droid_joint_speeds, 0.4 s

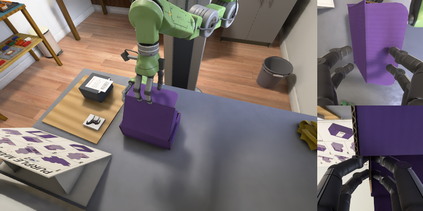R joints -26 -31 33 92 -61 -34 -11, 567 -93 116, 99 -4 -12, 4 100 0, 0, tips 19 -6 146, 18 6 146, -18 7 146, -18 -6 146. L joints -24 9 79 34 55 -148 78, 559 4 220, 18 0 -98, -98 6 -18, 64, tips 19 40 147, 18 -40 147, -18 -39 147, -18 40 147. Torso joints 667. Base. Camera 896 163 645, -55 -21 -81, -30 95 -4

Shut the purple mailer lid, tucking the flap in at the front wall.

[0.00, 0.00, 0.00, 0.01, 0.00, 0.00, 0.00, 1.00, 0.000, 0.000, 0.000, 0.000, 0.000, 0.000, 0.000, 0.000, 0.000, 0.000, 0.000, 0.000, 0.06, 0.30, -0.23, -0.38, 0.12, 0.01, 0.03, 0.49, 0.000, 0.000, 0.000, 0.000, 0.000, 0.000, 0.000, 0.000, 0.000, 0.000, 0.000, 0.000, 0.000, 0.000, 0.000, 0.000]
